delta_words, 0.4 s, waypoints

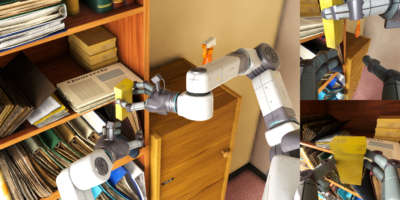R -68 734 978, -87 20 45, 46 -1 89, 48, tips 0 -33 145, 12 32 147, -12 32 147. L -63 807 900, 33 26 91, 94 0 -34, 49, tips 0 34 146, 12 -32 147, -12 -32 147. Camera 2281, 0 61 79, 100 0 0

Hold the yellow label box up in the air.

R right 40 down 33 away 4 tipnear 1 ccw 14 tipright 1 close 15t500515497i500488498m500487497 L right 8 up 2 away 19 tipaway 0 open 1t500500500i500500500m500500500
